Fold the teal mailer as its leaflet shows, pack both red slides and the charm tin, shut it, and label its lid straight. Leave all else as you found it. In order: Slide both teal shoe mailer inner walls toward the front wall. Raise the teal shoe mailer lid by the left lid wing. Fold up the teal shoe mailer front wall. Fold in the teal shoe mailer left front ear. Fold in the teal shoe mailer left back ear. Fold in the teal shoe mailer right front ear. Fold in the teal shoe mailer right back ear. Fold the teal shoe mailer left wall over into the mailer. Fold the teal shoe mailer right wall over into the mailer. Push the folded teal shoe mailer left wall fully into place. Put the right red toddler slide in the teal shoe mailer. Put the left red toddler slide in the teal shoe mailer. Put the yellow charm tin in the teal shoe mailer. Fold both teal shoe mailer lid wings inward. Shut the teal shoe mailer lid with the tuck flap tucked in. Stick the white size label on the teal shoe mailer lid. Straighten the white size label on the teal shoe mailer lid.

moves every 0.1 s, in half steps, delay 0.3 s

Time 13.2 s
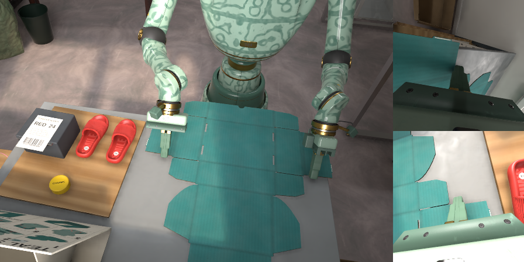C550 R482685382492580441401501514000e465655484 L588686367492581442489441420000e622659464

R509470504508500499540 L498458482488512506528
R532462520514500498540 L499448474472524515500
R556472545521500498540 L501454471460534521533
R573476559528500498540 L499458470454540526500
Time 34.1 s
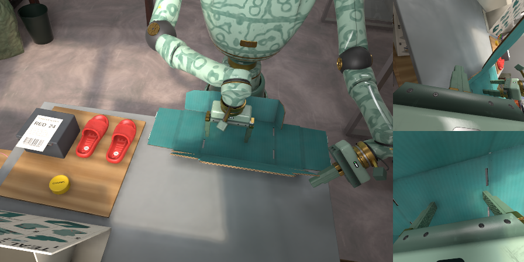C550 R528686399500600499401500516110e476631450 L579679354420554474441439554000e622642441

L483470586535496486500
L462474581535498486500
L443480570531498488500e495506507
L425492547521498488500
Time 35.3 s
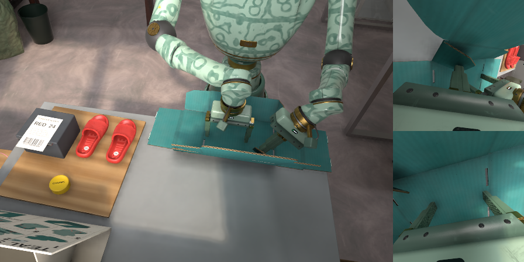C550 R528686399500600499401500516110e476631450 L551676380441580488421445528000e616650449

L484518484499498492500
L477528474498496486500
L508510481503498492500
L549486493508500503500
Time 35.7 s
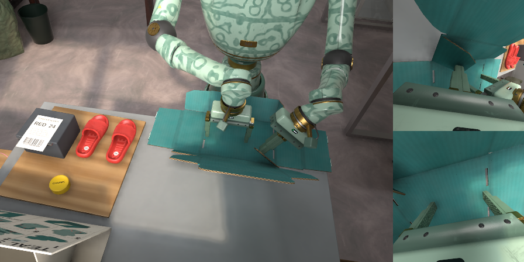C550 R528686399500600499401500516110e476631450 L550678379443581487419447527000e614649448

L580470498509502511500e548500502
R500516503 L588466501511504513500
R500486503 L575472502510504510500
R497450505500498500460 L555474505508502506540
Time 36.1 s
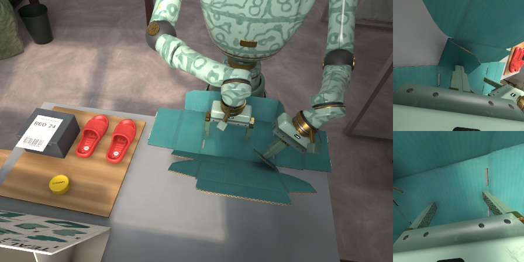C550 R528686399500600499401500516110e476631450 L558676377442581491420446525000e618648446

R485414511498500496460 L529458521508498486540
R469406522496500492460 L501444540508496464540
R447418536493498485460 L472444553508496447540
R430436550491498479460 L450456560507496439540
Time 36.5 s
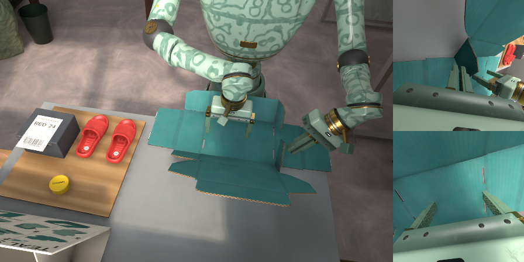C550 R527676400501600499401502516077e471627448 L571668378442581496420444522036e628645445

R423454563489500475461 L431482556505496442535e443440439
R428468574489498475500e396514598 L419510548503496448500e415452454
R438496584489498475500 L434532534502498462500e420476477
R449522592487498474500 L459546520501500478500
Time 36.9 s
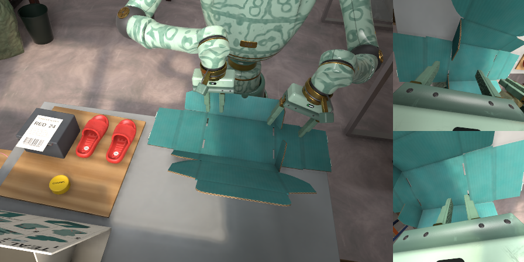C550 R513661410516598491403517514000e449624459 L560660390480598499403481517110e623633433

R457536595487496474500 L479554512
R464542592487496474500 L491558506500500497500
R481550572481494474500 L496558502
R500556544476494478500 L496556502
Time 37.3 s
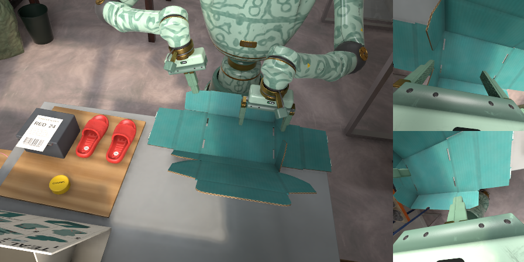C550 R501664429536592482408538509000e430628488 L550669395500600500401500516110e610632432

R517556514477496484500 L497556500
R527548493481498489500 L497550500
R520528492487498493500 L499534502
R507508497 L502518501
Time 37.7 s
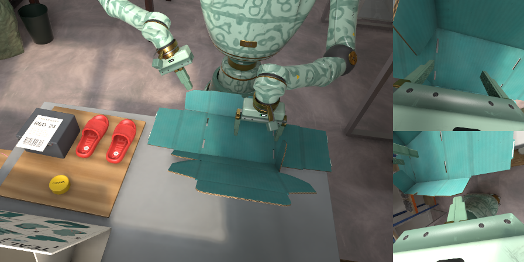C550 R500676439551581470415553498000e425628511 L549682396501600500401501515110e608638436

L502512501
L502516501
L502520501
L502524501
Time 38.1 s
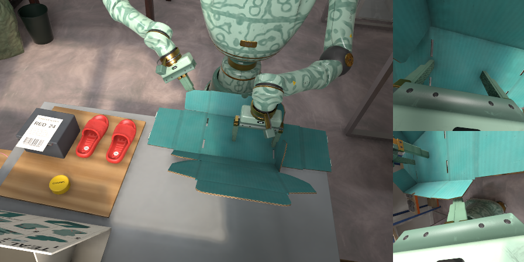C550 R503679438553577466417555495000e428631513 L549686396500600500401500516110e607640438

L502526501
hold
hold
hold
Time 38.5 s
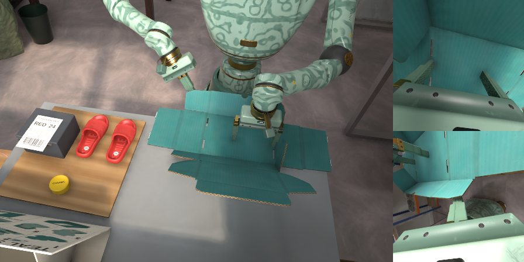C550 R503679439553577466417555495000e428631513 L549686396500600500401500516110e607640438

hold
R499500494
R500500493
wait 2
R492492470501498496500
R487482439503498490500
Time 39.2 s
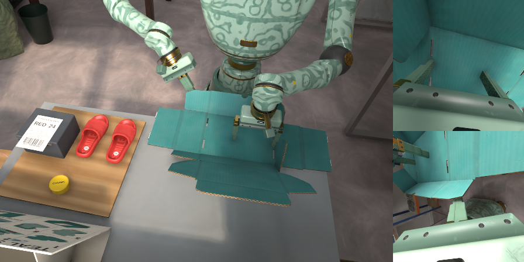C550 R503679438553577466417555495000e428632513 L549686396500600500401500516110e607640438

R495478425505496486500e516516447
R510476421509496484500e525524437
R534478428512498487500
R553484442515500493500
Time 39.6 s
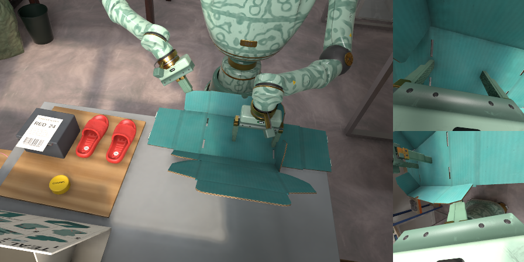C550 R501676430557575467419559494000e429633506 L549686396500600500401500516110e607640438

R569494461514500500500
R577504481513502507500
R576516503510504514500
R567524516505504521500
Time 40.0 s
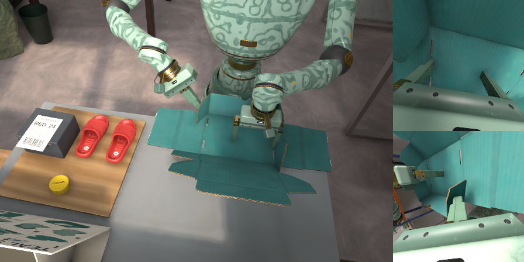C550 R511672417564573476424565499000e438638489 L549686396500600500401500516110e607640438

R539518511502502514500
R512506501
hold
R500502497500500500500
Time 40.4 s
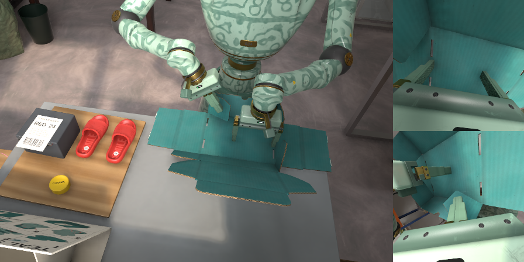C550 R526676418554581479417556504000e446642480 L549686396500600500401500516110e607640438

hold
hold
R513516512503502507500
R520524524503502512500
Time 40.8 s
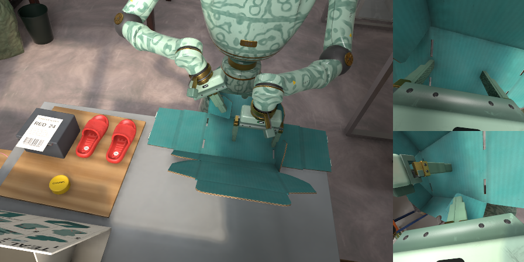C550 R527676418553582479417555504000e446642480 L549686396500600500401500516110e607640438

R488506513499500504500
R444484499496498495500
R414472493495498487500e439470547
R403466485492498484500e437464554
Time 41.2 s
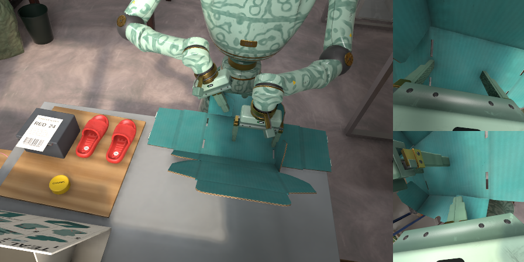C550 R528678422549584479414551505000e447642481 L549686396500600500401500516110e607640438

R410470461483496486500e455470539
R423474433475494487500e479484522
R435480409468494490500
R443484398461494492500
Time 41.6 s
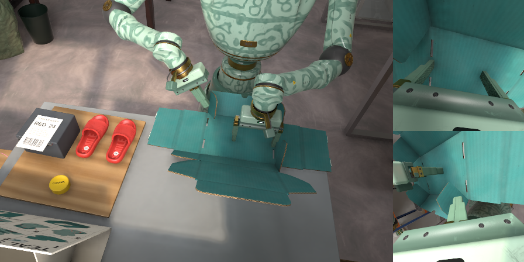C550 R508671418558577474420560499000e434635491 L549686396500600500401500516110e607640438

R446484393459494493500
R449486392463496493500
R453492393472498495500
R455500391480498498500
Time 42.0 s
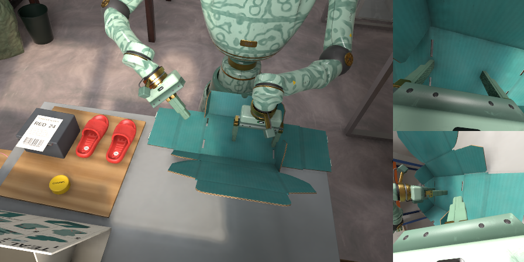C550 R495666397565563458425562478000e436637489 L549686396500600500401500516110e607640438

R461510393
R469520402497502500500
R491546430
R512568459
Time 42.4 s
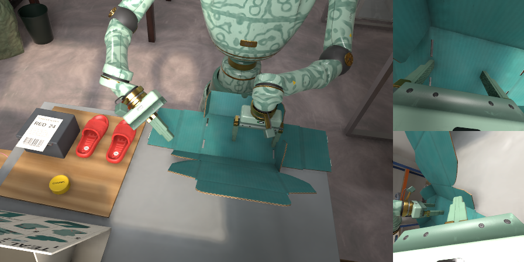C550 R485666374568554450428560466000e446637474 L549686396500600500401500516110e607640438

R525566493
R529546521503500502500
R527516551513502502500
R526486570523504502500
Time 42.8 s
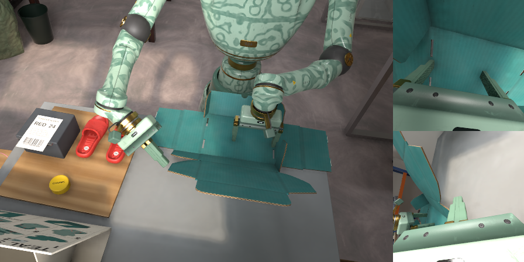C550 R486677365568553449427560467000e456637464 L549686396500600500401500516110e607640438

R533474578533502502500
R549480579542502503500
R565474554537502504500
R577476533529502504500
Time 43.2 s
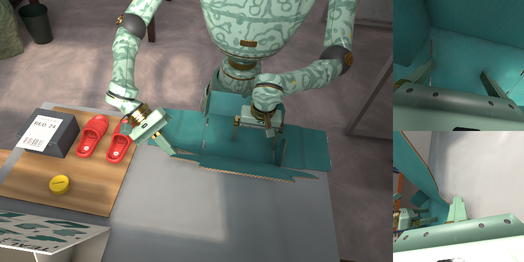C550 R491675379566562456426563478000e447639475 L549686396500600500401500516110e607640438

R585488509519502504500
R586502490510502507500
R579522473506502516500
R567538462505504521500
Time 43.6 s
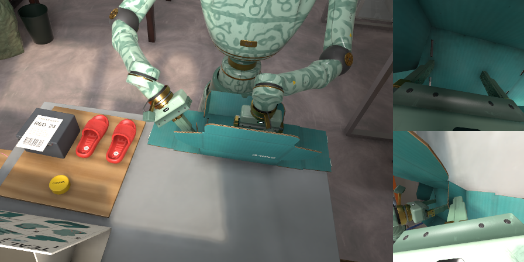C550 R508670387562572469423564494000e447636472 L549686396500600500401500516110e607640438

R548544460504506522500
R523540467503506520500
R485514487504502505500
R449486506505498493500
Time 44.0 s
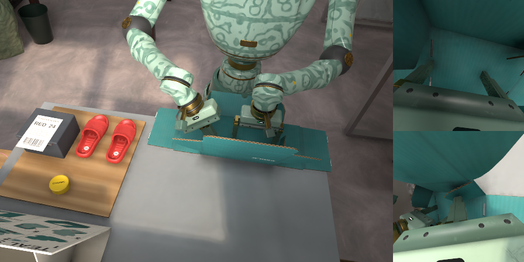C550 R522677381551581470415553499000e459636461 L549686396500600500401500516110e607640438

R422470516507498487500
R417464520509498487540
R428458515514498500500
R450456508520500520500
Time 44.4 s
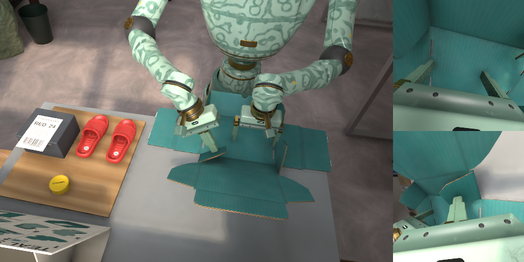C550 R514675381552581472416554501000e455634462 L549686396500600500401500516110e607640438

R477458501528504537500
R496464495531504549500
R510470493532502552500
R517478493530502548500
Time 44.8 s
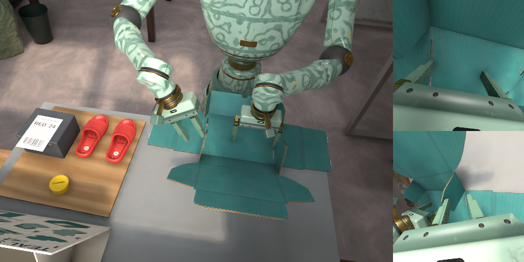C550 R503666384541590484410542509040e450624458 L549686396500600500401500516110e607640438

R519488494524502539500
R516496494517500527500
R508500496
hold
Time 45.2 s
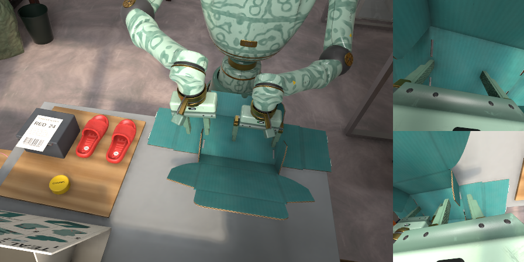C550 R506661384507600504401506516040e465610443 L549686396500600500401500516110e607640438

hold
R500502497
R500502497502500501500
hold
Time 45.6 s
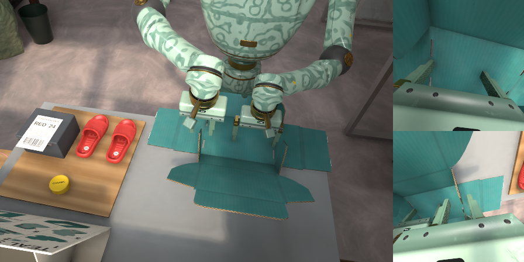C550 R507660384502600508401501516040e469609441 L549686396500600500401500516110e607640438

R498514496
R496536495
R496550495
R498556499
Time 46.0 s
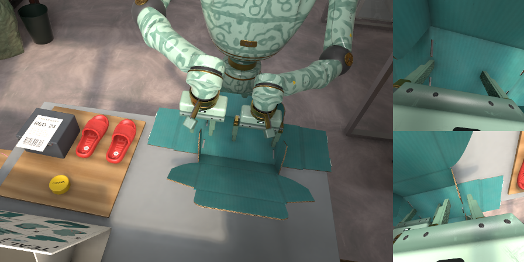C550 R507661383501600508401500516040e470609441 L549686396500600500401500516110e607640438

R499552502
R499546502
R498532499500500500497
hold
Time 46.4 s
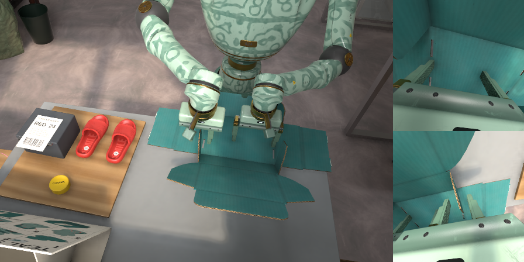C550 R507672384501600508401500516040e472614442 L549686396500600500401500516110e607640438

R500504497500500500497
hold
R500502497500500500497
hold
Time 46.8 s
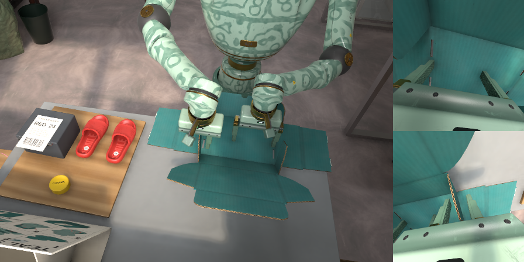C550 R507676384501600508401500515034e472616443 L549686396500600500401500516110e607640438

R500502497500500500497
hold
R500502497501500498497
hold
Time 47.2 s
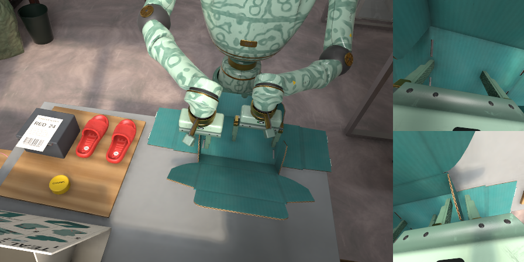C550 R507676384501600508401500515028e472616443 L549686396500600500401500516110e607640438

R500502497500500500497
hold
R498502496500500500497
hold
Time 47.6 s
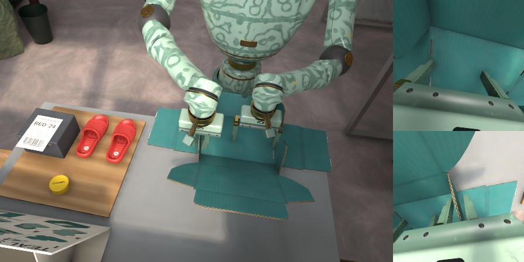C550 R507676384501600508401500515022e472616443 L549686396500600500401500516110e607640438

R500502497500500500497
hold
R500504497500500500497
hold
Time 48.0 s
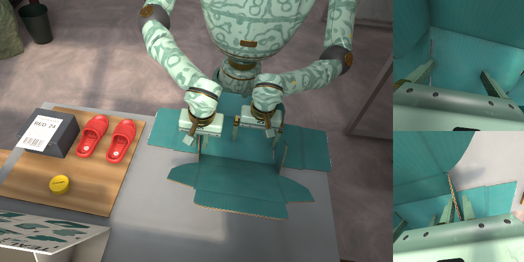C550 R507676384501600507401500515016e472616443 L549686396500600500401500516110e607640438

R500502497503500500497
hold
R500502497500500500497
hold
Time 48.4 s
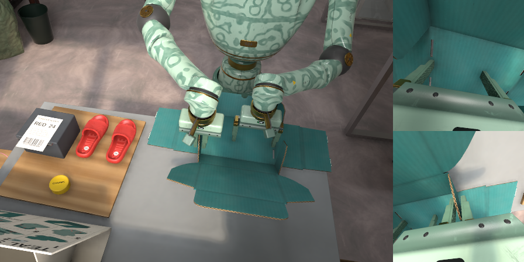C550 R507676384501600508401500515010e472616443 L549686396500600500401500516110e607640438

R494502498500500500497
hold
R495504504495500504500
R503506517487502505500
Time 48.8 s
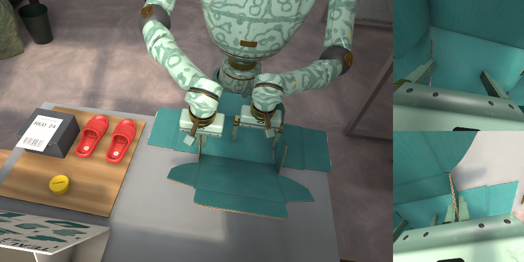C550 R508676384503600508401501515003e472617443 L549686396500600500401500516110e607640438

R507510527481502506500
R510516534482500504506
R509524539485498504500
R509530539486496502506
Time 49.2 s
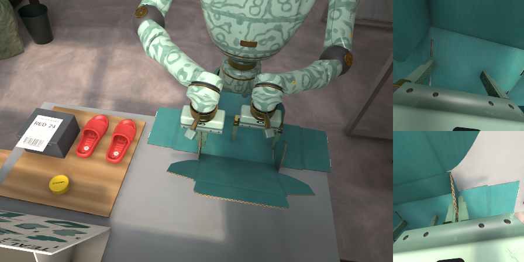C550 R508676386499600495401500516003e465619447 L549686396500600500401500517110e607640438

R507534527486496502500
R506540519489498502500
R505538511494498501500
R504532505
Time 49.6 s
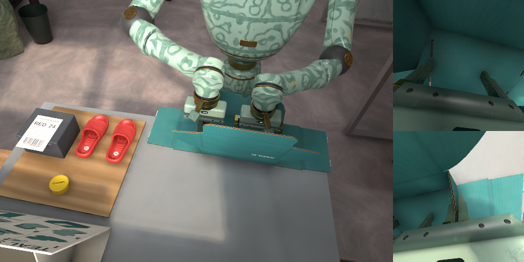C550 R509680393497598480401500516003e458624453 L549686396500600500401500517110e607640438

R503526500
R502526497
R502526497 L503506500
R502524494 L503472500
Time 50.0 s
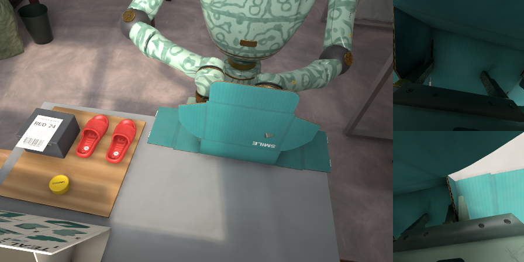C550 R510684395496597476401500516003e457626455 L549686396500600499401500517110e607640438

R501526496 L503428500500500500500
L504396498
L522406496499510504497
R501526498 L554434497496526509500
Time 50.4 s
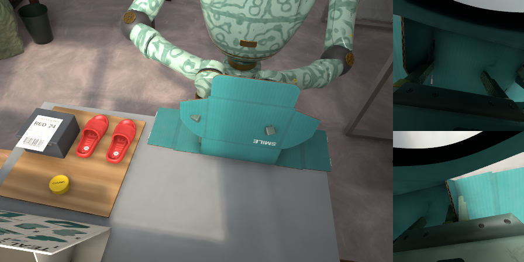C550 R510685394497597477401500515003e457627455 L549679396500600499401500516110e608637436

L583456498494540515497
L599470499493550520500
L606480502490554520496
L609486506488556521500
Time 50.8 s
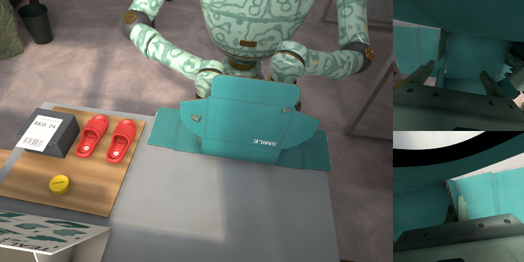C550 R510685394497597477401500515003e458627455 L560663396492600496406494533104e622633433

L602500516483558520500e586538579
L591522531476560520500e565558605
L580542542470560518500e545570630
L571554548467558518500e521570643
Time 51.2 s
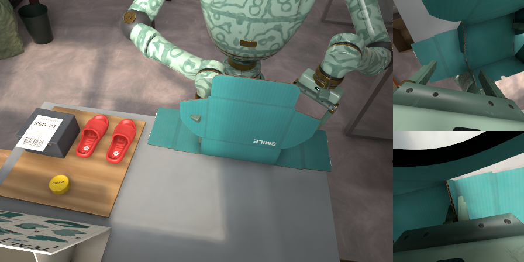C550 R510685394497597477401500515003e457627455 L582659399474596493430486570100e644639446

L568560553466556517500e502562649
L565562556464556516500e489548647
L565562556463556518500e476534633
L564564555463554518500e470522611
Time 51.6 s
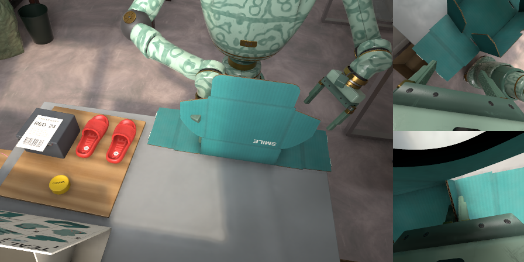C550 R510685394497597477401500515003e457627455 L598670410455588486468499595100e649654477

L555576547462552515500e461518583
L538594530465550512500e446520545
L520596514469540510500
L503580502477528505500
